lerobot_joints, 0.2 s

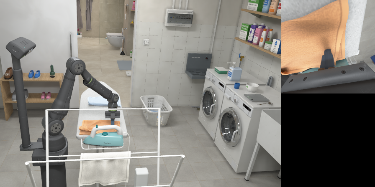R joints -26 28 103 -16 57 -52, 428 142 903, 0 -26 -97, 100 -4 1, 0. Camera 296 -1569 1928, 17 90 -39, 98 -16 7
{"j1.pos": -26.1, "j2.pos": 28.3, "j3.pos": 102.9, "j4.pos": -16.3, "j5.pos": 56.5, "j6.pos": -51.8, "grip.pos": 0}

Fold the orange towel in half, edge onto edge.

{"j1.pos": -26.2, "j2.pos": 30.0, "j3.pos": 100.3, "j4.pos": -16.1, "j5.pos": 57.6, "j6.pos": -52.1, "grip.pos": 0}
